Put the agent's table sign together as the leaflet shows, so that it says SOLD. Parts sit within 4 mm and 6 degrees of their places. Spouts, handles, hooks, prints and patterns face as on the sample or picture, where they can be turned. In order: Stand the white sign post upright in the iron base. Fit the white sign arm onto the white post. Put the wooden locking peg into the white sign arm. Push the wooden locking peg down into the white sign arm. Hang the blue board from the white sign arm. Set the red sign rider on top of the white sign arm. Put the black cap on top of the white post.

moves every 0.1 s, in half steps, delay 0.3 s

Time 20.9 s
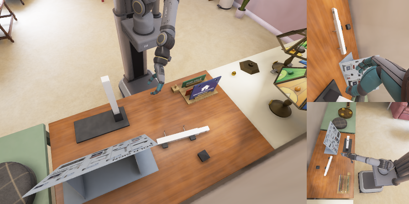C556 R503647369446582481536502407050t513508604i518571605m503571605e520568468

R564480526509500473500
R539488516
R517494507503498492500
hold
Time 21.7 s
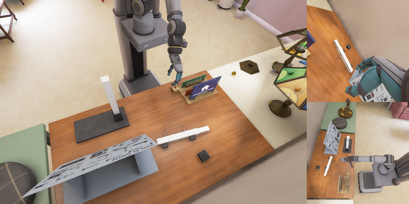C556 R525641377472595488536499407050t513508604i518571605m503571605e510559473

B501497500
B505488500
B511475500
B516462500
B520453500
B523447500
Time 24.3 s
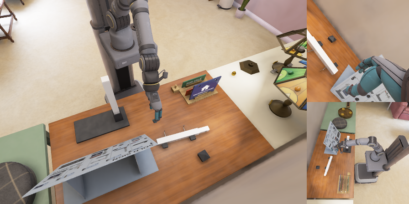C556 R505649333488599495534500406050t513508604i518571605m503571605e479564424

R571582476513504458500
R566582481514504460500
R560578482511504463500
R547564486509502469500
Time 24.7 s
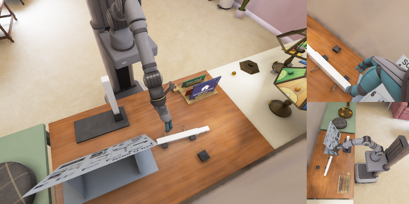C556 R520662328512599504532500405050t513508604i518571605m503571605e477574411

R533548490506502477500
R519528493504502485500
hold
hold
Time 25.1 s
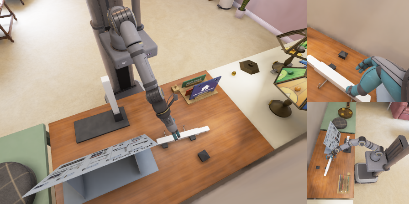C556 R531676325533594511530500405050t513508604i518571605m503571605e472589400

hold
hold
hold
hold
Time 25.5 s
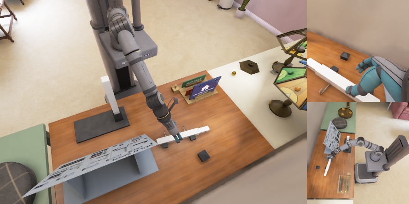C556 R533679324539591512529500404050t513508604i518571605m503571605e470594398

R509518505t500502500
R518540509t500513499i500493499m500496499
R527560514500498500500t500503500i500498500m500498500
R529568514t500509500i500494500m500496500
R529564513t500497500i500501500m500499500
R522552509t500497500
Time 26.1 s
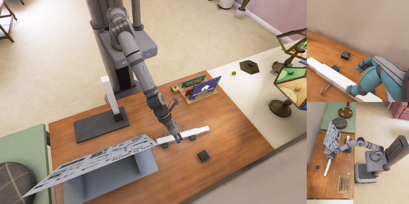C556 R535682325539591512529500404046t513511604i518569605m503570605e471596397

R513532505i500502500
hold
hold
hold
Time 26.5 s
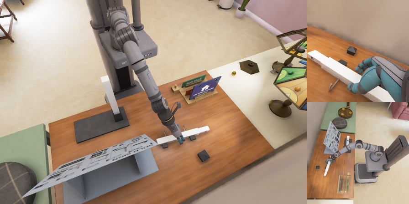C556 R540693327539591512530500405040t513514604i518567605m503567605e474604396

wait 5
Rt501509500i500490500m500490500
hold
hold
hold
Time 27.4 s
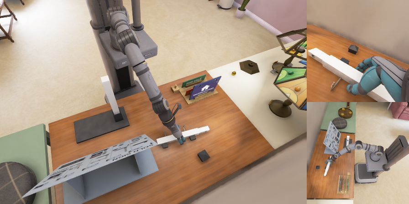C556 R540695327539591512530500405043t513512604i518568605m503567605e475606396

Rt500504500i500498500m500497500
Rt501506500i500497500m501496500
Rt501508500i499496500m501496500
R500498500t501509499i499495499m501496499
Rt500511498i499495498
Rt500512498i500494498m499495498
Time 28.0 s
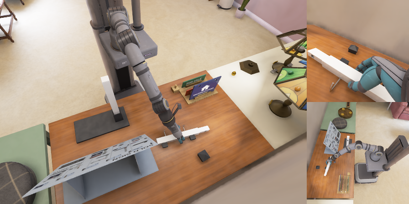C556 R540695327539591512530500405026t514519605i518558606m504558606e475606396

hold
hold
R494476501498500501500
R488450504494500501500
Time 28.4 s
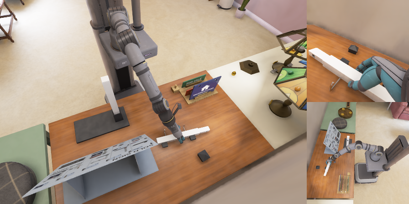C556 R541695327539591512530500405025t514520605i517558605m503558606e475606396

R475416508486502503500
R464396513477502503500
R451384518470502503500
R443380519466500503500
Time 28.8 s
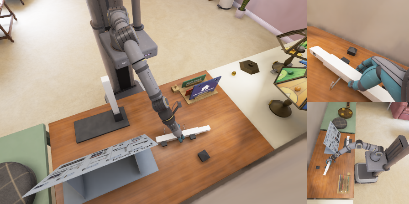C556 R539690327539592510530498404025t514520606i517558605m503558606e474603397

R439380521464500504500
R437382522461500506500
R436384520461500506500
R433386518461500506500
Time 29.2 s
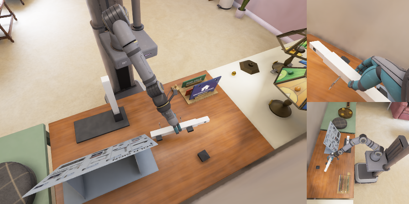C556 R531670330537593493529481406025t514520606i517558605m503558606e465585401

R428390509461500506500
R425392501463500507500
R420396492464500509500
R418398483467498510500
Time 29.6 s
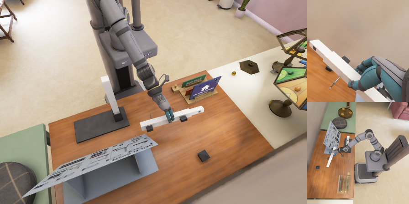C556 R520650333534590471530461413025t514520606i517558605m503558606e456569411

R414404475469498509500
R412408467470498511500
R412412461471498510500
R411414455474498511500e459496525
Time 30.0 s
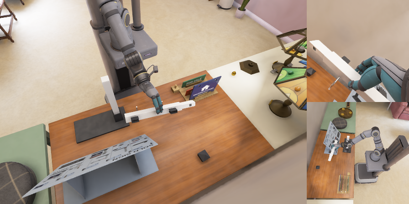C556 R506632330529583452532444423025t514520606i517558605m503558606e449560422

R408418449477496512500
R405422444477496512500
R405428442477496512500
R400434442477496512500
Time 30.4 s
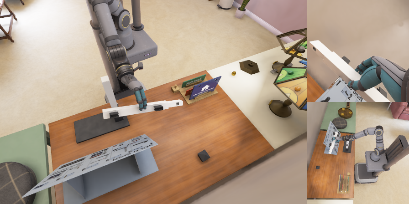C556 R491616323525575439537435434025t514520606i517558605m503558606e443557429

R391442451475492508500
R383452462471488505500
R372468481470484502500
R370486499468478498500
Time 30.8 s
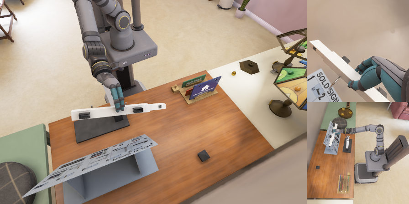C556 R474604313522568430544429445025t514520606i517558605m503558606e433559430

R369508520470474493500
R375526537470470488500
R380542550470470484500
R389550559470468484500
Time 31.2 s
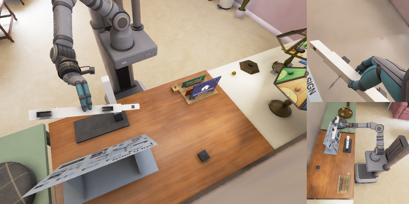C556 R449598311532553421549420466025t514520606i517558605m503558606e418569429

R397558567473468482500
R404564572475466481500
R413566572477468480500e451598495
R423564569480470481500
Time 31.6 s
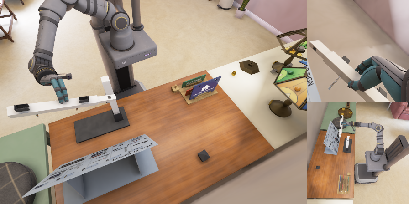C556 R430605321550535421545411490025t514520606i517558605m503557606e406581429

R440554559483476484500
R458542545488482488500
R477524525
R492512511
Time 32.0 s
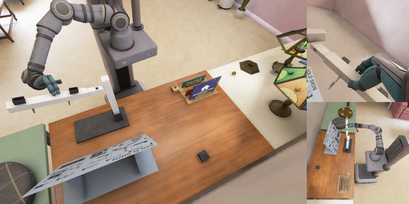C556 R417615332566520427536407507025t514520606i517558605m503557605e400594428

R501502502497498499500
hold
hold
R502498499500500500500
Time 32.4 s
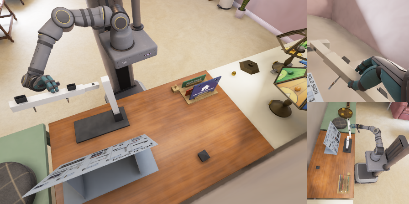C556 R413619337571514431532406513025t514520606i517558605m503557605e398601427

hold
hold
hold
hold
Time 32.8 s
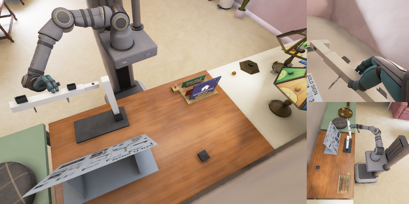C556 R413619337571514431531406513025t514520606i517558605m503557605e398602427

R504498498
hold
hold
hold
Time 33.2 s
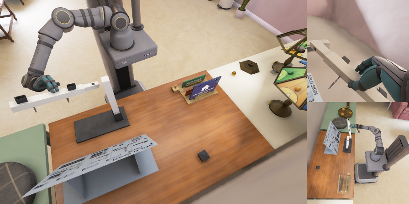C556 R413619337571514431531406513025t514520606i517558605m503557605e398602427

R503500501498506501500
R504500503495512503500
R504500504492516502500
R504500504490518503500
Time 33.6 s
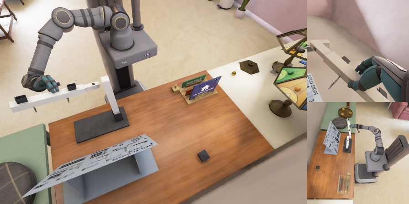C556 R413619336570514430531406513025t514520606i517558605m503557605e398601427

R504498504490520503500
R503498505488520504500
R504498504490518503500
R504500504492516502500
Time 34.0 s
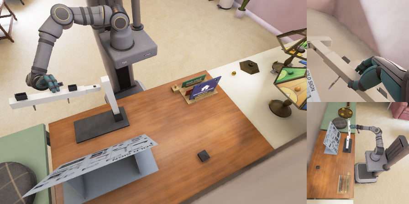C556 R413619337564511424534407514025t514520606i517558605m503557605e397599430

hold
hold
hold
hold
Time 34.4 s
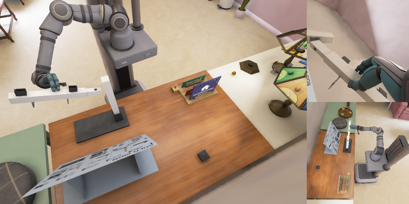C556 R413619338555507417537408516025t514520606i517558605m503557605e396597434

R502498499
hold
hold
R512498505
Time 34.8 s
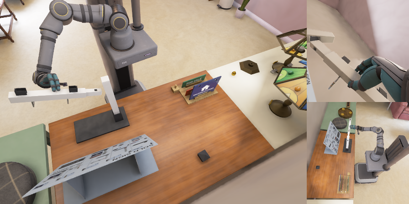C556 R413619338554507416537408516025t514520606i517558605m503557605e396597434

R521498510500502500500e496494515
R524498513
R523496511
R517490507
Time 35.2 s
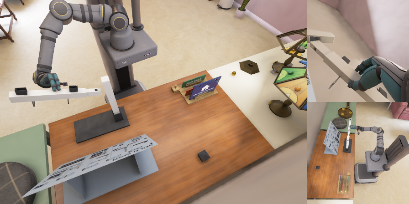C556 R414619338554507416537408516025t514520606i517558605m503557605e396597434

R513486503
R504494500503500492500
R502506499508500485500
R499522498511500477500
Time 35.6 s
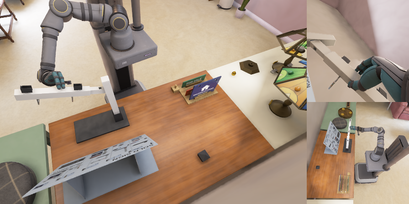C556 R418618340553507416537408515025t514520606i517558605m503557605e396595437

R496534497513500471500
R499542498512500470500
R501542497512500470500
R504540500512500474500
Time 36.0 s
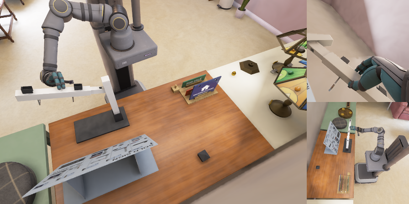C556 R418619340554506416528405511025t513519606i518558605m503557605e396595437

R508536503509500478500
R513528505506500486500
R516520505502500490500
R513512505
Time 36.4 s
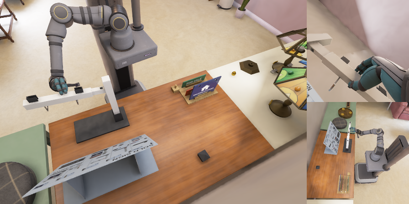C556 R418627340555502416510401504025t513519606i518558605m503557605e394603437

hold
hold
hold
hold
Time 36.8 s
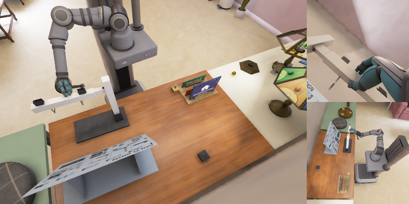C556 R420630341555500416505400503025t513519606i518558605m503557605e394605436

R502498499
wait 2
R519500506502500499500e497498508
R536502514e495498513
R545502518
R544502516
R536500514
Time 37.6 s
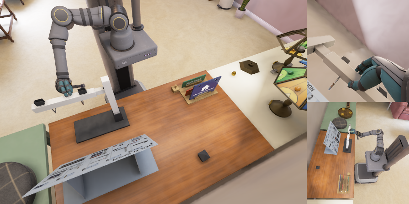C556 R421630341555500416505400503025t513519606i518558605m503557605e394605437

R528500511
hold
R508500503
hold
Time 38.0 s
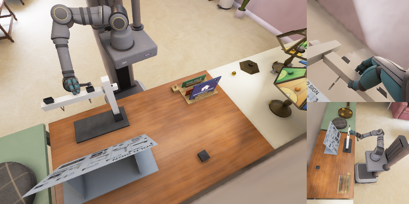C556 R428630344554501416505400502025t514519606i518558605m503557605e393604439

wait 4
R502500499502500499500t500501499i501500500m501500500
Rt501500500i500499500m500499500
Rt500499500i500501500m500501500
Rt500499500i500502500m500502500
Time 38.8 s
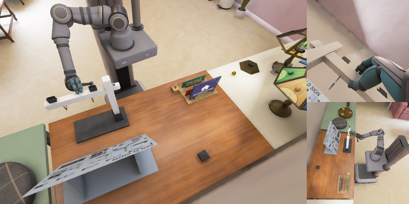C556 R429631345555501416505400502025t513519606i517558605m503557605e393604439

Rt500499500i500503500m500503500
Rt500498500i500503500m500503500
R502498499t500492499i500508500m500508500
Rt500487498i500513500m500512500
Rt500487499i500514500m500513500
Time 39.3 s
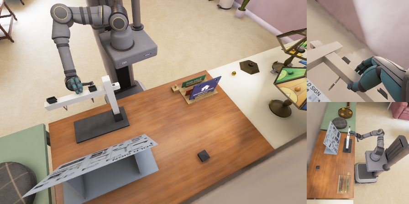C556 R430631345555501416504400502031t513516606i518560605m503559606e393603439

Rt500493500i500508500
Rt500498500i500502500
Rt500501500
hold
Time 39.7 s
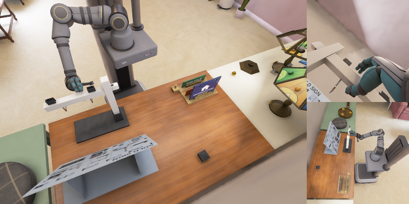C556 R430630345555501416504400502054t513505604i518572605m503571606e393603439

hold
R489506519t500505500i500495500m501494500
R476514541t500511500i500489500m501489500
R472516570502498504500t500512500i500489500m500488500
R484518586504496509500t500511500i500489500m500489500
R526524585511490517500t500505500i500494500m500494500e500460545
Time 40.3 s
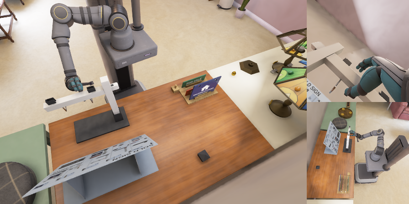C556 R429631346555501416504400502057t513504605i518573605m503574606e393603439

R571536572517486525500t500503500i500496500m500496500e506454530
R603544560521482530500t500503500e512454510
R618546549522482531500t500508499i500493499m500496499e514458497
R623548537523484533500t500502500i500499500m500500499
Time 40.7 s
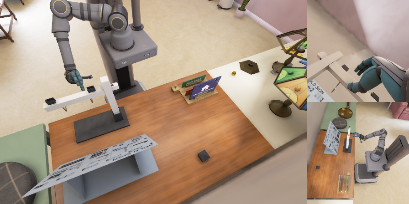C556 R427634359556506417509400499031t513517605i518560606m504560606e392599447

R627550522521488534500i500501500m500501500
R627554504519496533500
R626554484519502533500
R623556464516508532500
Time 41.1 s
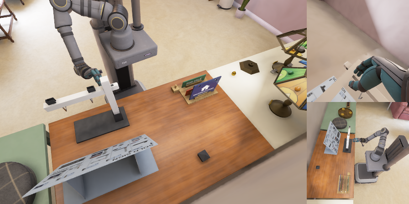C556 R446642368560526425527404488022t513522604i518556605m504557605e394592448

R617554449515512530500
R614554437512516530500
R612554433511518528500
R617556442515520530500
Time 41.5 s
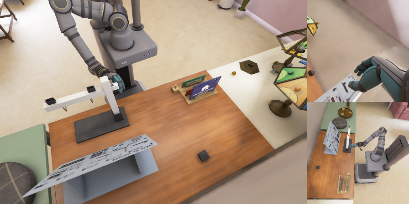C556 R467652367553545428545413478026t513520605i518558605m504559605e396592439

R623556459519518533500
R624554490524516535500
R623550519528512535500e607494400
R615544552533508535500e611486418
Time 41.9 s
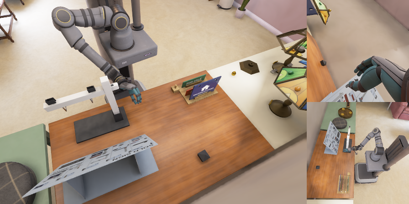C556 R489664355535560428557425465026t513520605i518558605m504559605e404603418

R605536577535504534500e609478435
R595526593536504531500e608474449
R588520601537504531500e611474458
R584512608536506531500e619478466
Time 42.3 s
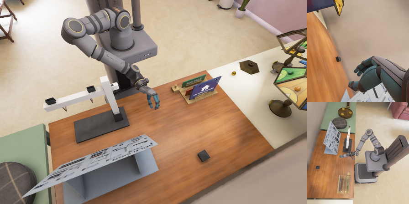C556 R509673359517577438568445451026t513520605i518558605m504559605e422601403

R584506610535508534500e623484473
R582500611535510534500e627492482
R579496610533512535500e629504490
R575492606532512533500e625510501
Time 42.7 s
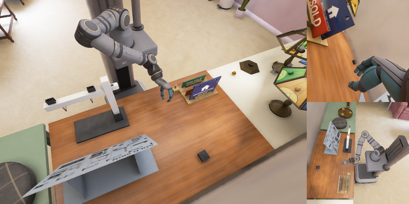C556 R524676377500589455574470440026t513520605i518558605m504559605e442597396

R568492600529512532500e618516509
R555490584525510528500e598516514
R541490565518508522500
R523494538511506513500
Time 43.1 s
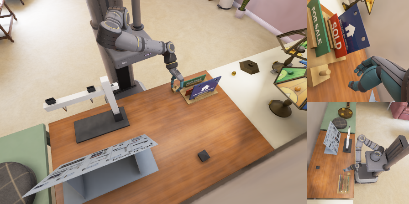C556 R536676394481594471574494432026t513520605i518558605m504559605e459598395

hold
hold
hold
hold
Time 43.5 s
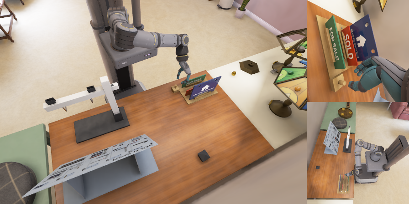C556 R544675407466593484569513429026t513520605i518558605m504559605e474600397

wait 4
R497498499
hold
hold
R497500499
hold
hold
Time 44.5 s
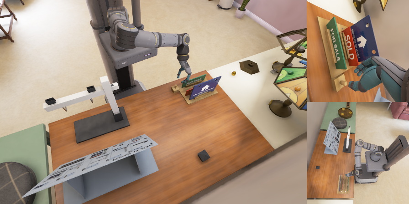C556 R544675407466593485569513429026t513520605i518558605m504559605e474600397

R492516497500498500500t500504499i500498499m500499499
R484532495t501513497i500492498m500495499
R479548493t500505499i500497500m500498500
R477554489501498502500t501513496i500492498m500495499e492524493
R479550490t499494501i500503501m500500501e492524493
R483542493t499493502
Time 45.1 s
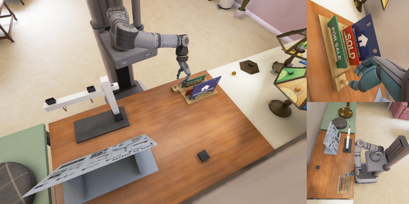C556 R543677407466593484569513429019t513524604i518556604m504557605e473601397

R488526495
Rm500501500
hold
hold
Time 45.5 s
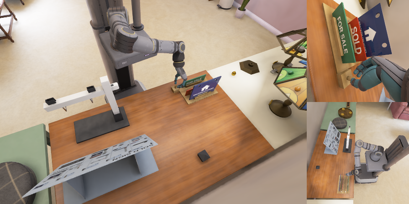C556 R539687406465592484570514430018t513525604i518555605m504555606e472605396

hold
Rt500503500i500498500m500497500
Rt500506500i500496500m500495500
Ri500495500m500495500
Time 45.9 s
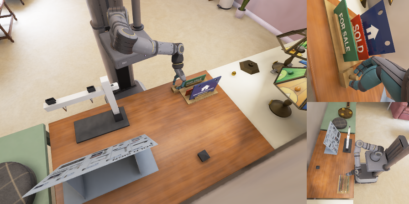C556 R538688405466593484570514430021t512522605i518556605m504556605e472605396

Rt500506500i500495500m500495500
Rt500505500i500495500m500495500
Rt500505500i500495500m500494500
Rt500501500i500499500m500498500
